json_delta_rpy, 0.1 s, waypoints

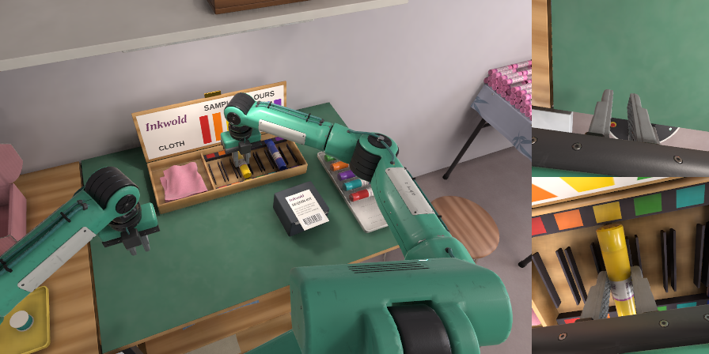R 742 -141 39, -1 0 -100, -8 -100 0, 25. L 503 212 162, -1 0 -100, -8 -100 0, 18. Camera 42 160 913, 54 -31 -78, -44 -90 4

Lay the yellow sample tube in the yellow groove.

{"right": {"position": {"x": 0.2, "y": 0.2, "z": -7.6}, "rotation": {"roll": 0.3, "pitch": -0.3, "yaw": 0.0}, "grip": 0.00}, "left": {"position": {"x": -0.1, "y": -0.1, "z": 0.4}, "rotation": {"roll": 0.8, "pitch": -0.4, "yaw": 0.0}}}
